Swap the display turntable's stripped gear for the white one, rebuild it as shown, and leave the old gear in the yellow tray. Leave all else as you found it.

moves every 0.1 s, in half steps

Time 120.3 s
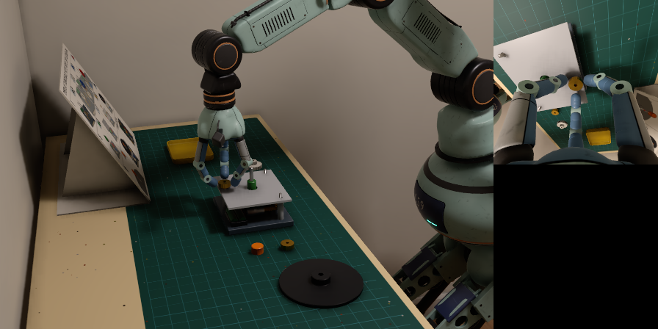C523 R483631548500600500420500560031t500476646i520511646m480512646e557546587

R500500500502618501500
R500500500502620501500
R500500500500620503500
R500500500500618503500
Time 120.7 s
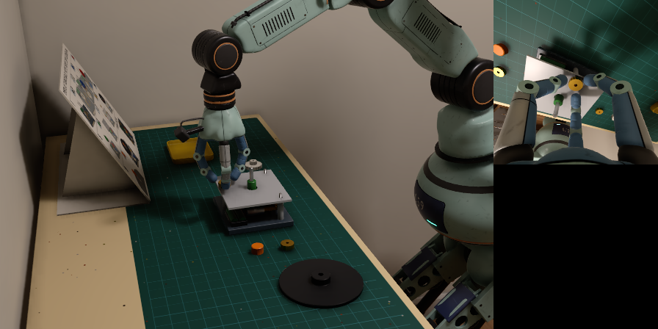C523 R483631548500600500498500600031t500476646i520511646m480512646e557546587

R500502500500618500500t500505500i496498500m504498500
R500510500500616500500
R500516500502608501500i496498500m504497500
R501512498502570501500t500505500i496498500m500499500
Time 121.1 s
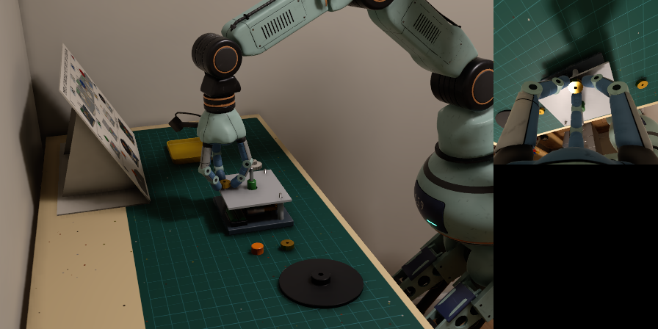C523 R483633548500600500571500570023t500481647i517510647m483511647e557546587

Rt500499500i496498500m498499500
R500500500500504500500t500503498i495497497m505497497
Rt500507497i490494495m510494496
R500500500500492500500t500506498i493496496m507496497
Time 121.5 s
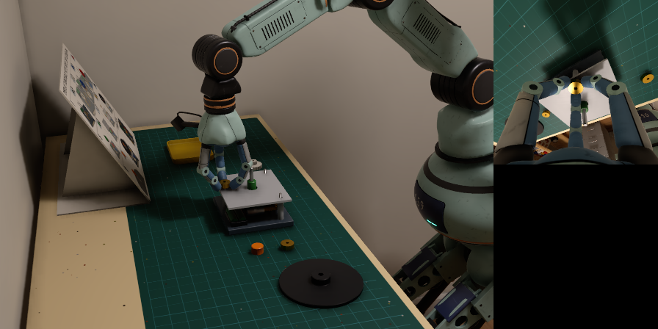C523 R483633548500600500574500567020t500482646i516509646m484509646e557546587

R500500500500450500500t500506498i492495496m508495497
R500500500498406499500t500507497i490494495m510495496
R500500500498386499500t500509496i489493494m511494495
R502502501498380499500t500509495i487490492m515498493
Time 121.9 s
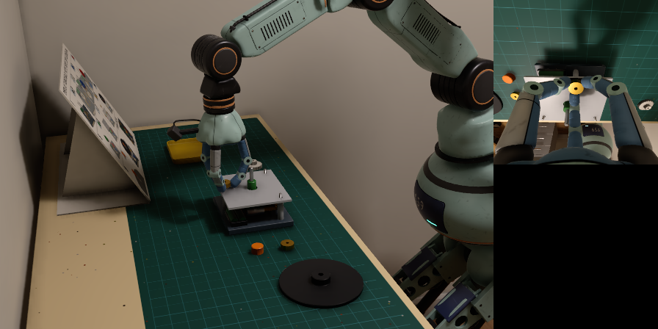C523 R483633548501600500526500597020t500483646i515510646m483507646e556547587

R500500500499380502500t500508496i489492494m513497494
R500500500499382502500t500509495i487491492m514496493
R500500500498380499500t500510495i486491491m515495492
R500500500500380497500t500511495i485490491m516494492
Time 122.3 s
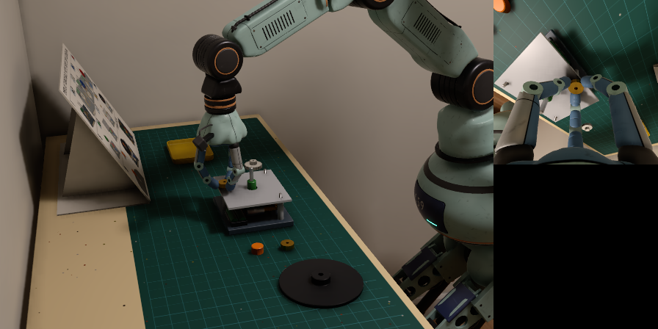C523 R483633548500600500432500573019t500483646i516508646m485508646e557546587

R500500500498380499500
R500500500498382499500
R500500500498380499500
R498500499498382499500
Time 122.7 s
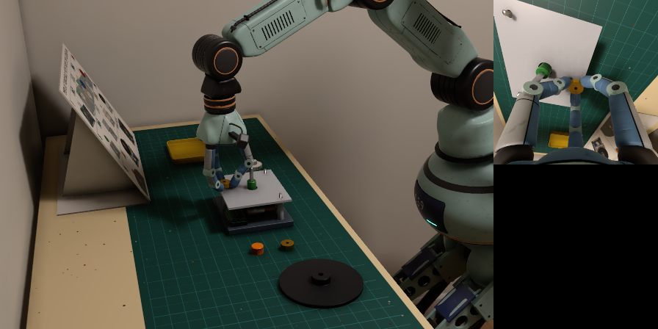C523 R483633548500600500400500493019t500483646i516508646m485508646e557546587

R500500500500382500500
R500500500500382500500
R500500500498380499500
R500500500498382499500
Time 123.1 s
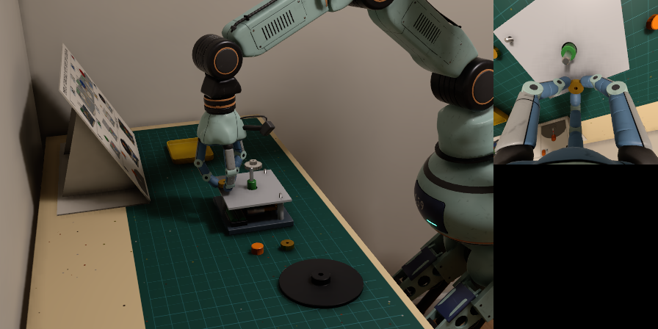C523 R483633548500600500443500418019t500483646i516508646m485508646e557546587

R500500500498382499500
R501500498500384500500
R500500500500382500500i484492491m516495492
R500500500500382500500
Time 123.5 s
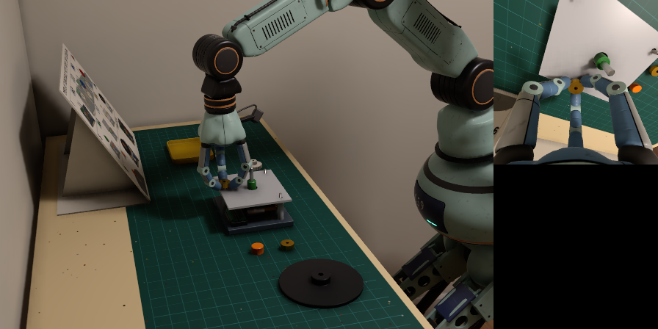C523 R483633548500600500528500404019t500483646i516508646m485508646e557546587

R500500500498382499500
R501500498500382497500
R502500501500382500500i487486492
R502500501499380502500t500509496i490491494m511496495
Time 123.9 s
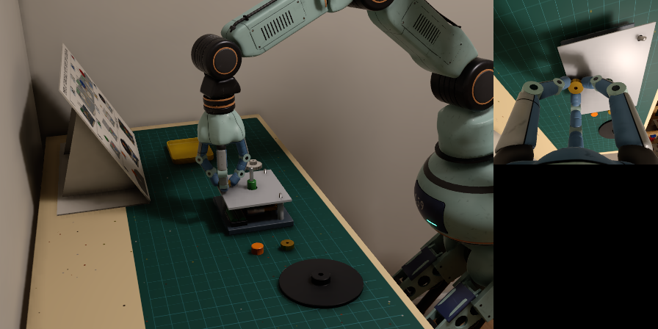C523 R483633548500600500592500461019t500482646i515510646m486509645e556547587

R500500500499380502500t500503499i496497498m504499498
R500500500498390499500t500499500i500502500m499500500
R500500500500430500500t500497500i502502500m497501500
R500500500500474500500t500497500i503502500m498502500
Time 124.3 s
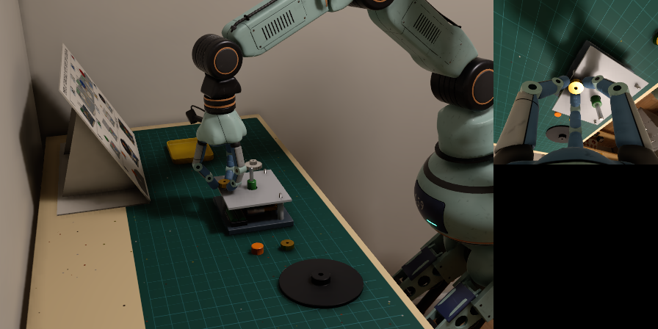C523 R483633548500600500597500524024t500480646i516512646m483509646e557546587

R500500500
Rm499501500
R500500500500508500500t500498500i502500500m498501500
R500492500500550500500i502499500
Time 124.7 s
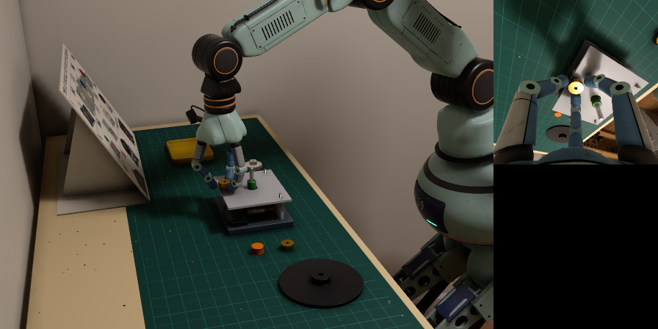C523 R483633548500600500598500517028t500478646i519513646m482511646e557546587

R500484500502594501500m498501501
R500488500502614501500
R500496500502618501500
R500500500500618500500
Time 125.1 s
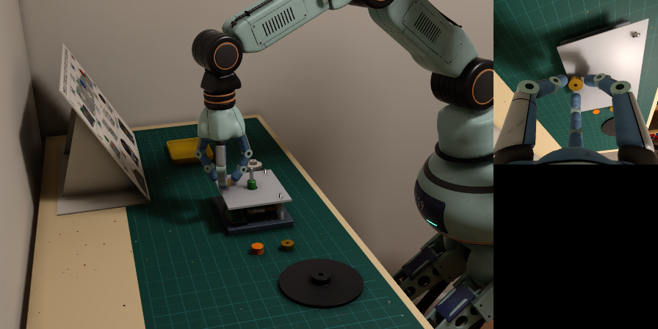C523 R483631548500600500578500437030t500477646i520512646m480512647e557546587

R500500500500618500500
R500498500502616501500
R500500500502620501500
R500500500502618501500i501501501
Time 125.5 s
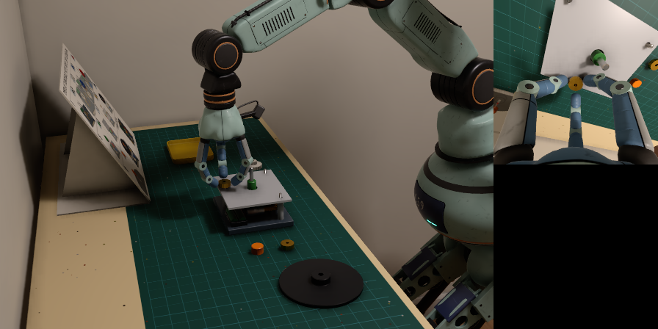C523 R483631548500600500501500400030t500477646i520512646m480512647e557546587

R500500500500616500500
R500500500500618500500
R500500500502618501500
R500500500502616501500
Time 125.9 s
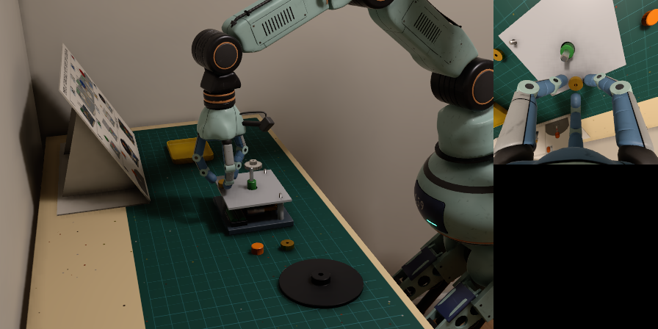C523 R483631548500600500423500436031t500477646i520512647m480512647e557546587

R500500500502620501500
R500500500500618500500
R500500500499616502500
R500500500502618501500
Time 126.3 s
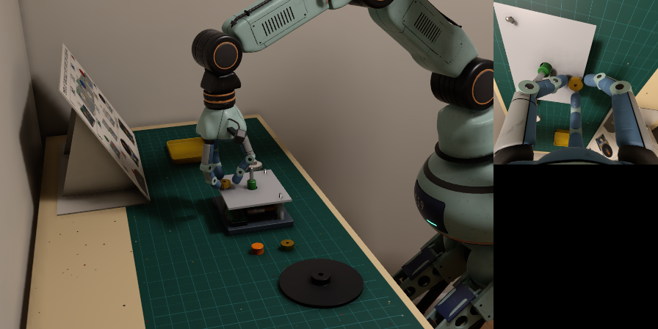C523 R483631548500600500402500521031t500477646i520512647m480512647e557546587

R500500500502616501500
R500500500502618501500
R500500500502618501500
R500500500500618500500
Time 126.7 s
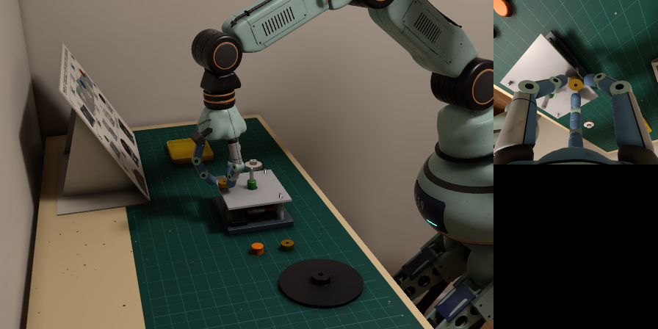C523 R483631548500600500453500588031t500477646i520512647m480512647e557546587

R500500500499620502500
R500500500502620501500
R500502500502618501500t500504501i495497500m505497500
R500510500502618501500
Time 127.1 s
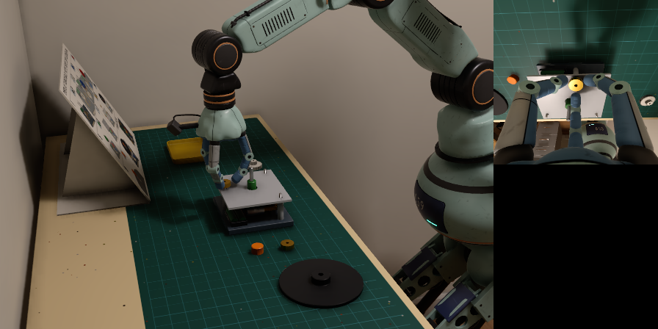C523 R483631548500600500541500591027t500479647i519511647m482510647e557546587

R500514500502608501500t500505500i495497500m505497500
R500510500500568500500t500506500i495497500m502499500
R500504500500524500500t500503499i496498498m504497498
R500502500t500507496i490494494m510494494
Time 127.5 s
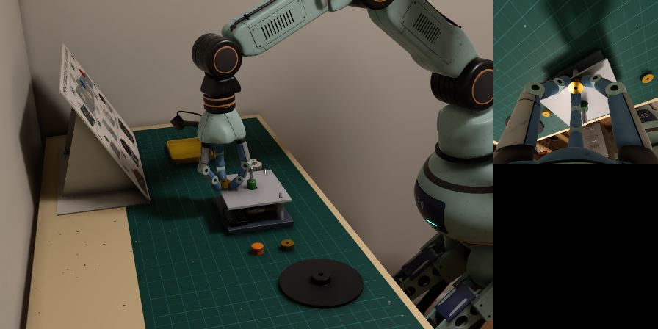C523 R483633548500600500574500567021t500482647i516509647m484510647e557546587

Rt500510495i486492492m514491492
Ri487493493m512493493
Rt500509496i488494494m512493494
R500500500500474500500
R500500500500426500500
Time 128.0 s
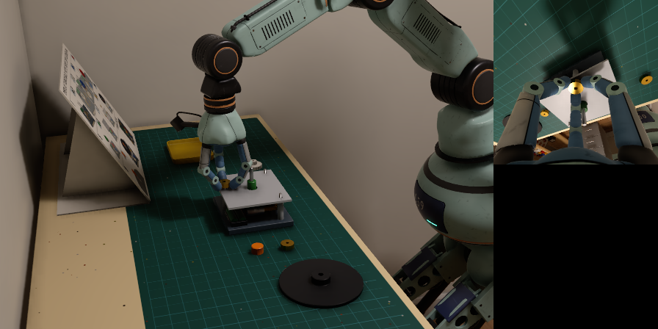C523 R483633548500600500569500572019t500482646i515509647m485509646e557546587

R500500500498394499500
R502500501498386499500i488492493m514496494
R500500500499384502500t500510495i487490492m516495492
R500500500500384500500t500512494i485490491m518493491
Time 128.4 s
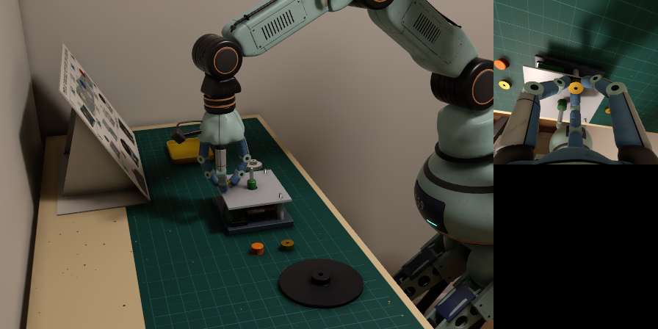C523 R483633548500600500493500600019t500483646i515509646m484508646e557546587

R500500500498382499500i484490490m518492490
R500500500498384499500i483491491
R500500500498384499500
R500500500498386499500
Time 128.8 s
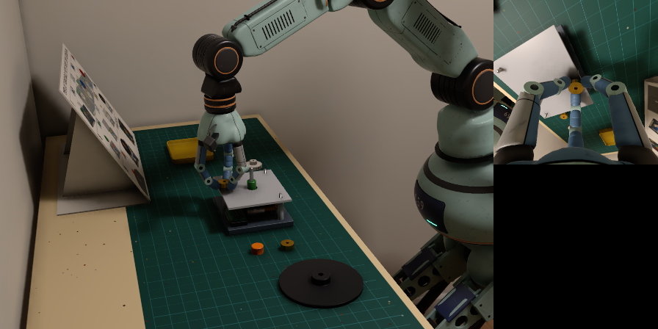C523 R483633548500600500418500557019t500483646i515509646m485509646e557546587

R500500500498384499500
R500500500500384500500
R500500500500382500500
R500500500498382499500
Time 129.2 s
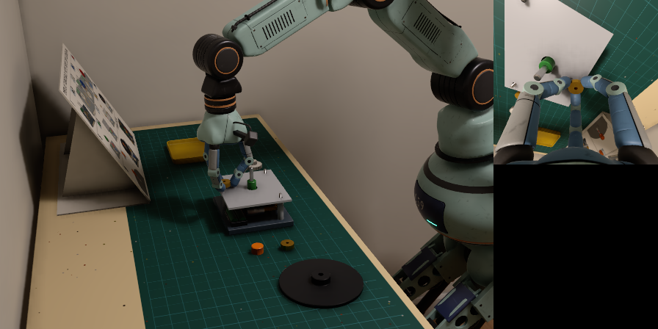C523 R483633548500600500404500473019t500483646i515509646m485509646e557546587

R500500500498384499500
R498500499500384500500m517493491
R500500500500384500500
R500500500501386498500
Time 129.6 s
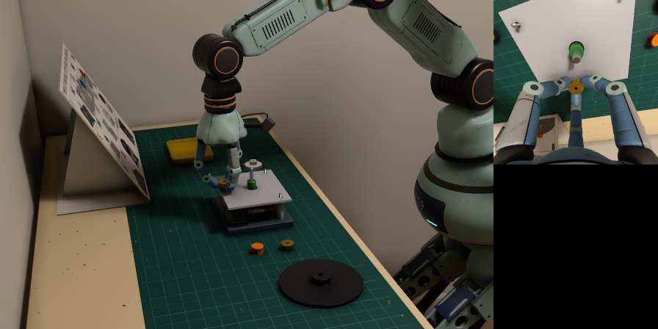C523 R483633548500600500459500409019t500483646i516508646m486509646e557546587

R500500500501384498500
R501500498498384499500
R500500500498382499500
R500500500498384499500i482492490
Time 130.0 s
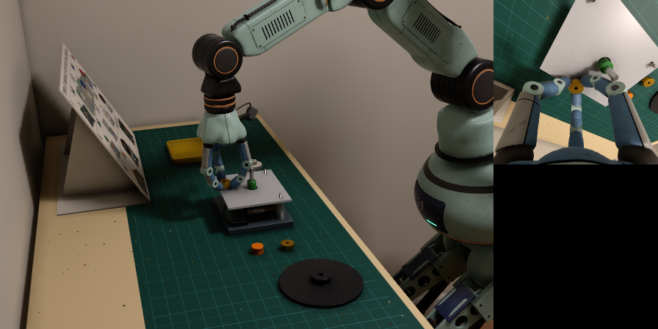C523 R483633548500600500544500410019t500483646i516509647m486510646e557546587

R500500500500382500500
R500500500500382500500
R500498500500410500500
R500498500500456500500
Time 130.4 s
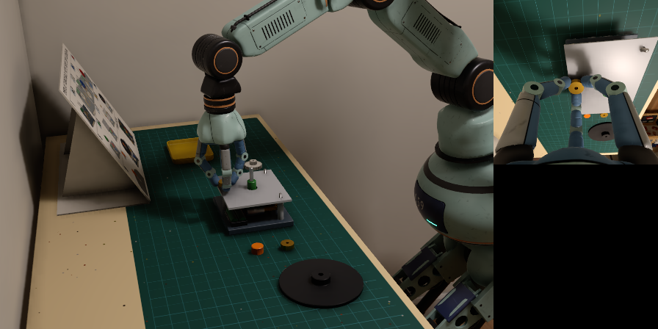C523 R483633548500600500594500465019t500483646i516508647m486510646e557546587

R500496500
R500494500t500509496i484494492m514492493
Rt500507497i486496493m512494494
hold
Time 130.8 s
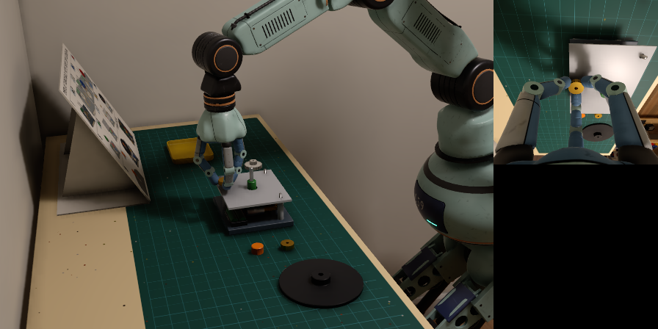C523 R483632548500600500597500475019t500483646i516509647m485509646e557546587

Ri486495493
hold
hold
R500484503
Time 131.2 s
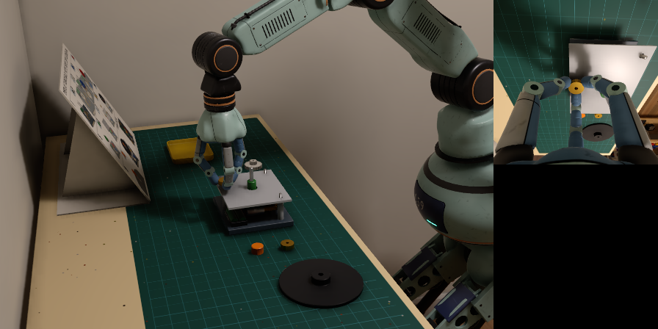C523 R483632548500600500597500474019t500483646i515509646m485509646e557546587

R496468507500502500500
R486466530500508500500
R474474554500514500500
R462492575500518500500
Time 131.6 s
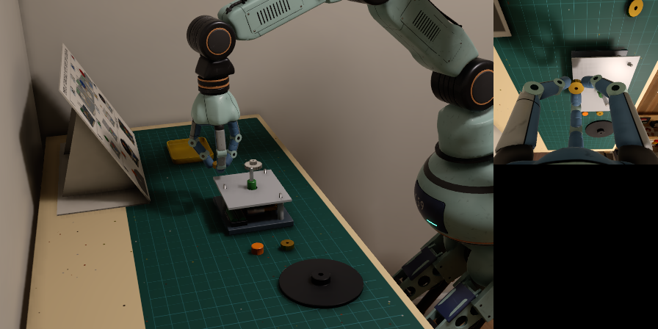C523 R479626557500600500595500467019t500483646i515510646m485509646e557544590

R458510587500520500500
R457524591500524500500
R458530587500524500500
R460536584500524500500
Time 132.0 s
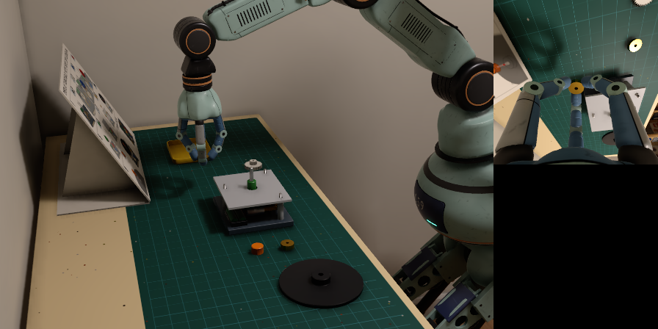C523 R470631576500600500587500451019t500483646i515510646m485509646e552547597

R460544584500524500500
R462548575502522501500
R468554564502518501500
R479550545502514501500t500508497i484493492m515494493
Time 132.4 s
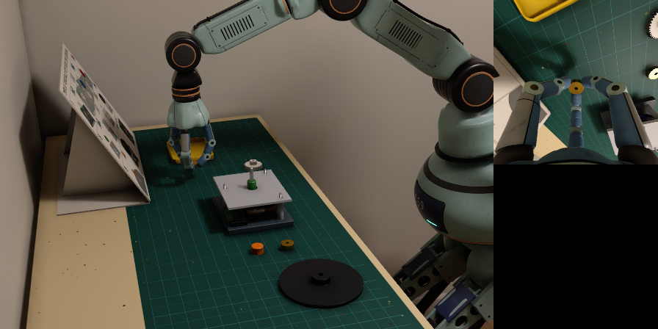C523 R463642592500600500579500438019t500483646i515509646m485509646e545554604

R488542527500510500500t500507497i486494493m513495493
R495530512
R499522504m513494494
R500514500502500501500
